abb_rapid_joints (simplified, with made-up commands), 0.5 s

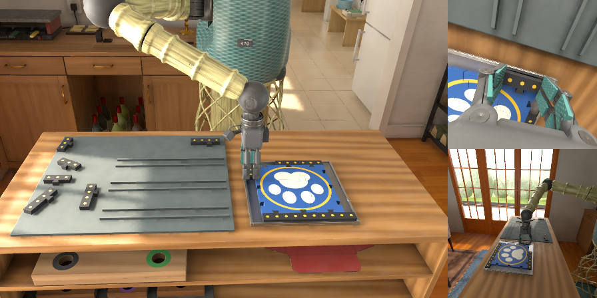R joints 102 24 62 104 -85 -64 -17, 689 22 38, 1 2 -100, -100 -7 -1, 69. Torso joints 682. Base. Camera 1680 -41 725, -85 -2 -53, -3 100 2
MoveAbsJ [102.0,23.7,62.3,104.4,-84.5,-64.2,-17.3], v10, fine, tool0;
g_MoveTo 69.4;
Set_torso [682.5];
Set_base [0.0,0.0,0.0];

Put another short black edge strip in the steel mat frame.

MoveAbsJ [102.1,23.5,62.3,104.2,-84.1,-64.6,-17.5], v10, fine, tool0;
g_MoveTo 81.6;
